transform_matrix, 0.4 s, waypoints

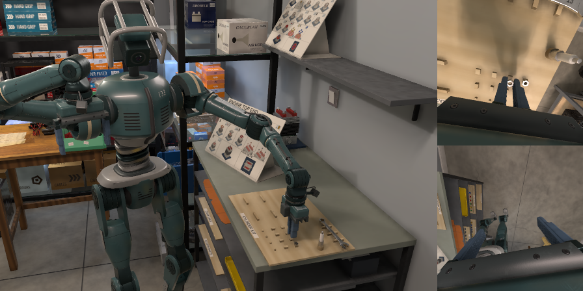R 360 -298 418, 0 0 -100, 0 -100 0, 110. L 603 285 40, 1 0 -100, 95 -32 1, 12. Base. Camera 1364 -576 842, -75 54 -40, 58 81 1
right matrix: 1.000 0.000 -0.001 0.360 0.000 -1.000 0.000 -0.298 -0.001 0.000 -1.000 0.418; gripper: 0.110
left matrix: 0.323 0.946 0.008 0.603 0.946 -0.323 -0.002 0.285 0.000 0.008 -1.000 0.040; gripper: 0.012
base: 0.000 0.000 0.000

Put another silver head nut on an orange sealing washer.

left matrix: 0.322 0.947 0.006 0.603 0.947 -0.322 -0.003 0.285 -0.001 0.007 -1.000 0.056; gripper: 0.009
